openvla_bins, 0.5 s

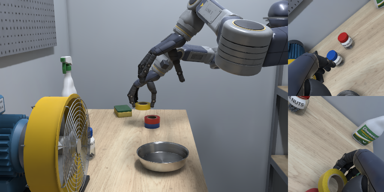R -3 32 1192, 1 97 23, -99 -2 11, 55, tips 15 13 124, 21 83 125, 4 83 125, -13 77 122, -28 79 109. L 55 -53 908, 1 97 23, 100 0 -6, 96, tips 15 12 123, 21 -106 124, 4 -106 125, -13 -107 122, -28 -104 102. Camera 396, -1 -97 -23

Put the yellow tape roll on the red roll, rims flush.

155 152 125 128 128 128 106 128 128 128 128 128 128 128 128 128 128 128 128 128 128 128 128 128 128 128 128 128 255 128 128 128 128 128 128 128 128 128 128 128 128 128 128 128
